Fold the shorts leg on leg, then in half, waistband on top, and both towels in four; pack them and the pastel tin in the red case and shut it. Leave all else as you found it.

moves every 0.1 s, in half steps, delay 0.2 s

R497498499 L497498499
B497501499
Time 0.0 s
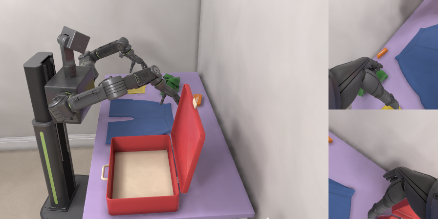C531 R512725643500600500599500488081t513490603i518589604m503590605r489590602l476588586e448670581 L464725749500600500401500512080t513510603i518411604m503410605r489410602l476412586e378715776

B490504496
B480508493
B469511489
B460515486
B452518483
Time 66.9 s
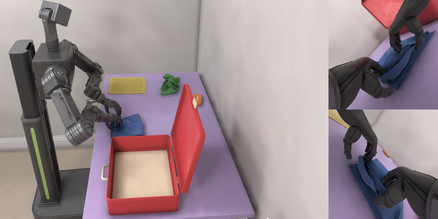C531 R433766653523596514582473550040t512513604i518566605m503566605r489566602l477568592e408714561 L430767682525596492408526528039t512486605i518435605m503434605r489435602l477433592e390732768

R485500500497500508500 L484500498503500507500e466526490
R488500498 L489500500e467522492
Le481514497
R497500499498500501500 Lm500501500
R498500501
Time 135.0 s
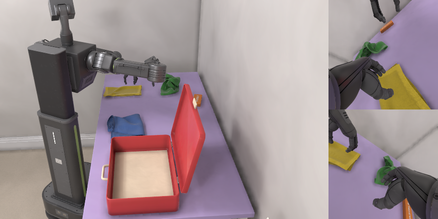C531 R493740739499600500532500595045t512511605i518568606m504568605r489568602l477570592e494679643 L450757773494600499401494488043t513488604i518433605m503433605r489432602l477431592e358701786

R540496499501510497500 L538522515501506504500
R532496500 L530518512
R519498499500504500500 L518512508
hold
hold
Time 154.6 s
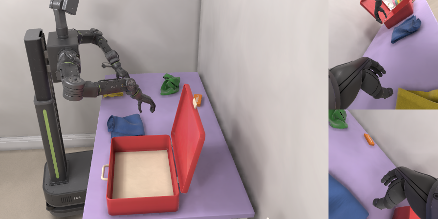C531 R479739651500600500596500529045t512511605i518568606m504568605r489568602l477570592e399679598 L436753759507600494428509568039t513487604i518435606m503434606r490434602l476433592e380698843

hold
hold
hold
R496498517 L498494505
R496498534501500497500 L499490509500498500500
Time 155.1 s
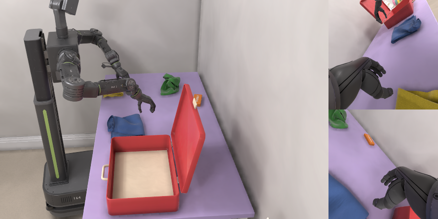C531 R479739651500600500596500529045t512511605i518568606m504568605r489568602l477570592e399679598 L436753759507600494428509568039t513487604i518435606m503434606r490434602l476433592e380698843

R496498555500500496500 L500486515499498498500
R495498569502502495500 L501482519499496498500t500501500r500499500l500499500
R496500581502502493500 L501478523
R496500592502502493500 L500476526499496498500
R497500602502502493500 L501474530497496499500
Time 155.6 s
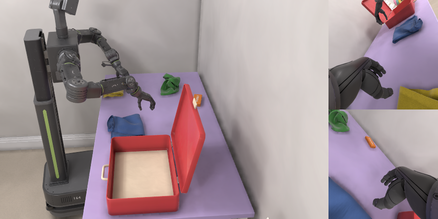C531 R479739661502600501596497528045t512511605i518568606m504568605r489568602l477570592e404683599 L436750762507600494426509567040t512487604i518435606m503434606r490434602l476432592e378696844

R497500611502502493500 L502472532497496499500i500499500m500499500
R498500619503502490500 L502468533497494499500
R498500626503502490500 L501466536499494498500t500501500
R500500631503502490500e585564578 L502464538499494496500
R500500636503502490500e586562593 L503462540499494496500r500499500l500499500
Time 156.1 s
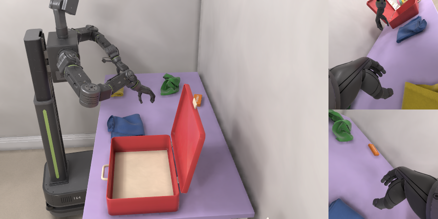C531 R479740683508600502596492526045t512511605i518568606m504568605r489568602l477570592e418694608 L437744768508599493424511564041t512487604i518434606m503433606r489433602l476432592e373692847

R501500639504502490500e584556604 L501462540499494496500
R502502641504502488500e585538611 L501460540499494498500i500499500
R502504641504502488500e585512617 L502460542497494499500
R503506639504502488500t500501500r500499500l500499500e582490620 L504460542497494499500t500501500m500499500
R506512635503502486500i500499500m500499500e575482623 L504460542497494497500
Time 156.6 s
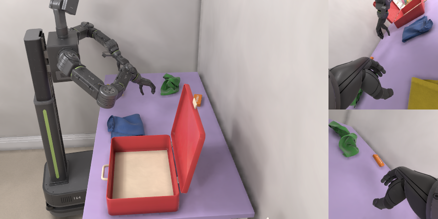C531 R480740711515599504596485525045t512511605i518568606m504568605r489568602l477570592e435704629 L437737776510599492422513561042t512488604i518433605m503433606r489433602l476431592e365686849

R507522633503502486500i500500499m499500500e563484626 L503462540499494496500l501499500
R510532627503502486500i500499500m500499500e550488626 L502462538499494496500
R512540622504502488500r500499500l500499500e537494625 L501462536499494498500
R514546613504502488500t500505500i500497500m500499500e521508619 L501464534499494498500
R516550606504500488500t500501500i500499500e508522613 L502468532499494498500i500499500r500499500
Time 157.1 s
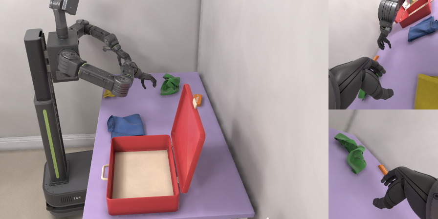C531 R482745738523597505594476523043t512511605i518567605m503567605r489568602l477569592e448701654 L438729785513599491420516558043t512489604i518433605m503433606r489433602l477430592e358683850

R515552597503500490500m500499500 L501470530499494498500
R514552589503500490500m500499500r500499500 L502472527
R514548578503502492500 L501474523499496498500
R512544568503502492500 L502476521
R511538556 L500480517499496498500
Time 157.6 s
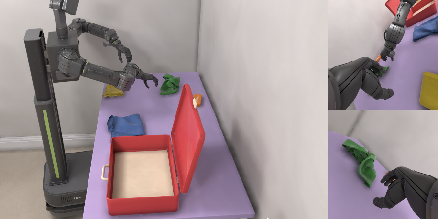C531 R486755759530595506593469521041t512513605i518566605m503566605r489566602l477568592e448706675 L439723791514599491418517555044t512489604i518432605m503433606r489432602l477430592e353681851

R509532546502500495500 L501482513
R505522528 L498488507
hold
hold
R499500498
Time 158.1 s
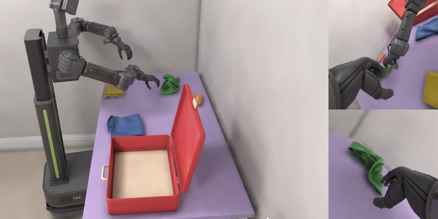C531 R488761768533594507592466521041t512513605i518566605m503566605r489566602l477568592e445710685 L439720794515598491417517553044t512489604i518432605m503433606r489432602l477430592e351680851

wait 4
R500498496 L500498496
hold
hold
R499498496 L499500496
hold
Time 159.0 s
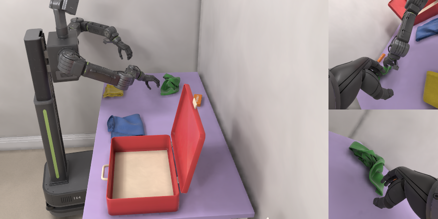C531 R488761768533594507592466521041t512513605i518566605m503566605r489566602l477568592e445711685 L439720794515598491417517553044t512489604i518432605m503433606r489432602l477430592e351680851

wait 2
R500502500501502497500t500503500i500498500m500499500r500499500l500499500
R502506499502502495500t501508499i500496500m500498500r500498500l500498500
R504510500503502490500t500503500i500498500m500499500e496504512
R507512502502502488500t501509498i500494499m500496499r500498500l500497500
R510514503503502486500t499500500i500498500m500499500r500498500
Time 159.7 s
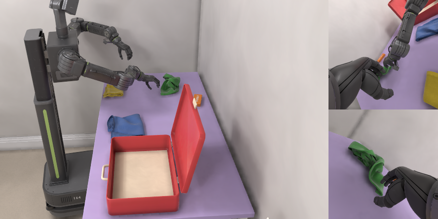C531 R488762768535593508591464520034t513518604i518563605m503565605r489565602l476567592e444711686 L439720794515598491417517553044t512489604i518432605m503433606r489432602l477430592e351680851

R512514504503502486500t500499500i500498500m500498500r500497500
R515516505504502483500t500500501m500500501l500498500
R519516503503504481500t500507499i500496499m500498499r500497500l500496500
R521518505505504481500t500501500i500498500m500496500
R521518505505504481500t500504499i500497499m500497499r500498500
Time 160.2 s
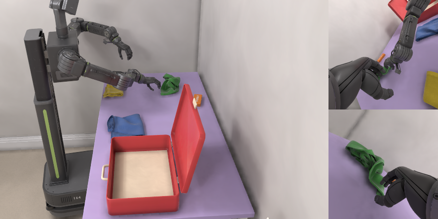C531 R492766769545589509587454517027t513521604i518560605m503562605r489561602l476563592e442713689 L439720794515598491417517553044t512489604i518432605m503433606r489432602l477430592e351680851

R523518504502502484500t500497501i500500501m500499501
R527514504t500501500i500499500m500500501
R532512505502500495500t501509498i500496499m500498499
R533510502501500497500t500498500i500501500m500499500
R531506503
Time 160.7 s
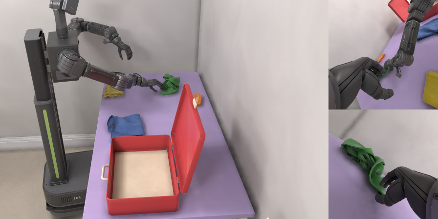C531 R497769770553584509583446515021t513524604i517556605m503559605r489559602l476561592e440716693 L439720794515598491417517553044t512489604i518432605m503433606r489432602l477430592e351680851

R529502502e490508517
R527498502e489510515
R524498501e488510513
R523498499e489508515
R521500498e488506513
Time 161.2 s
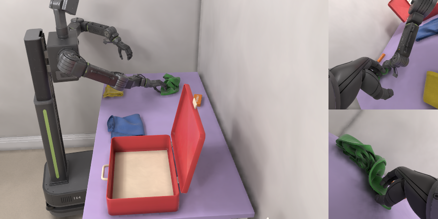C531 R504770771554584510582445515026t513520604i518559605m503559605r489559602l476561592e438717697 L439720794515598491417517553044t512489604i518432605m503433606r489432602l477430592e351680851

R516498498
R513498499
hold
hold
hold
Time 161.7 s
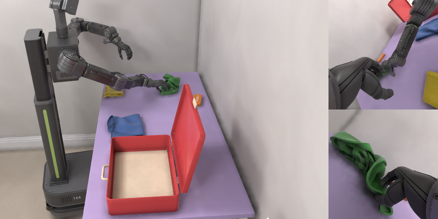C531 R507770772554584510582445515026t513520604i518559605m503559605r489559602l476561592e436718699 L439720794515598491417517553044t512489604i518432605m503433606r489432602l477430592e351680851

hold
Rm500499500r500496500l501496500
R497496497t501507499i500496499m500497499r500494500l501494500
R495496498t500501500i500498500m500497500r500498500l500498500
R493494498t500503500i500496500m500495500r500496500l500496500
R493496498t499502501m500495500
R492496497i500496500m500495500r500494500l500494500
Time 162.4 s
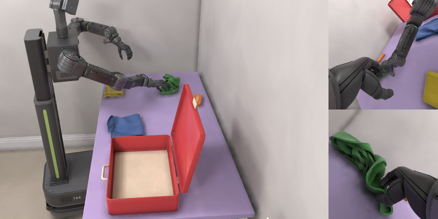C531 R507770772554584510582445515021t513523604i517556605m503556605r489555602l477557592e436718698 L439720794515598491417517553044t512489604i518432605m503433606r489432602l477430592e351680851

R494496496t500504500i500496500m500495500
R492496497t500505500i500496500m500495500r500495500l500495500
R493496498t500505500i500496500m500495500r500494500l500494500
R493496498t500505500i500496500m500495500r500494500l500494500
Rt500505500i500496500m500495500r500494499l500494500
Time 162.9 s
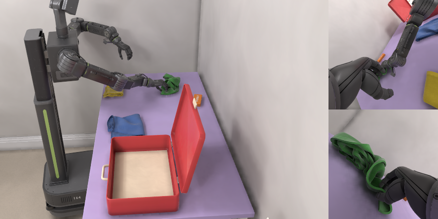C531 R506769772554584510582445515009t513528605i517550605m503548605r489548603l477549592e437718697 L439720794515598491417517553044t512489604i518432605m503433606r489432602l477430592e351680851

Rt500505500i500495500m500495500r500494499l501494499
Rt500505500i500495500m500494500
Rt500507499i500494499m500494499
Rt500507499i500493498l500499500
Rt500504498i500493498
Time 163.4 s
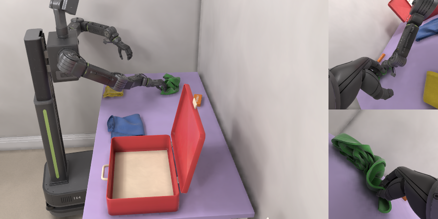C531 R506769772554584510582445515001t512531606i518546606m503542607r489539602l477540591e437718697 L439720794515598491417517553044t512489604i518432605m503433606r489432602l477430592e351680851

Rt501507498i500495499
Rt502520493i499491497m501493496
Rt504532486i498486493m501490494
Rt505538480i497482491m502488493
hold
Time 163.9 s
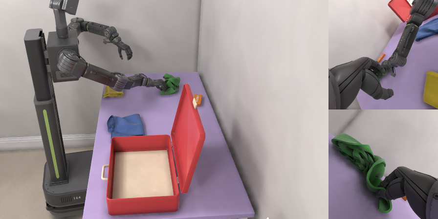C531 R506769772554584510582445515000t512531606i518544606m504542607r489538602l477540592e437718697 L439720794515598491417517553044t512489604i518432605m503433606r489432602l477430592e351680851

hold
hold
R497490497499500503500
R497480497500498506500
R497470497499498509500
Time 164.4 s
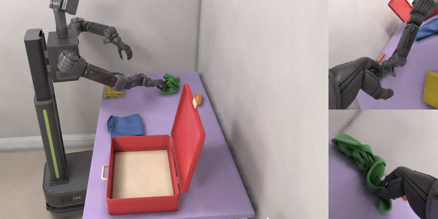C531 R505769772554584509583446515000t511534605i519544606m502542607r489538602l477540592e437718697 L439720794515598491417517553044t512489604i518432605m503433606r489432602l477430592e351680851

R496462495498496512500
R494456496497496514500
R494448496497496514500
R494444496497496514500
R493442494497496514500e524466480
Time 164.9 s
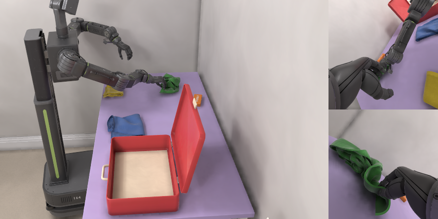C531 R505762771547588509586452518000t511534605i519544606m502542607r489538602l477540592e441715693 L439720794515598491417517553044t512489604i518432605m503433606r489432602l477430592e351680851

R493442494497494514500
R491444495497494514500
R493446494498494512500
R494452496498496512500
R495460493497496510500
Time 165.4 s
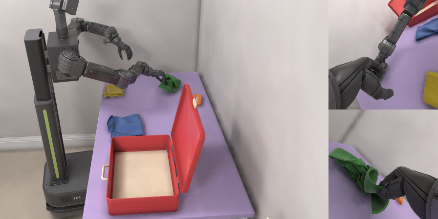C531 R503751771538592509590461522000t511534605i519544606m502542607r489538602l477540592e445709688 L439720794515598491417517553044t512489604i518432605m503433606r489432602l477430592e351680851

R496468495498498507500
R497478497500498504500
hold
hold
hold
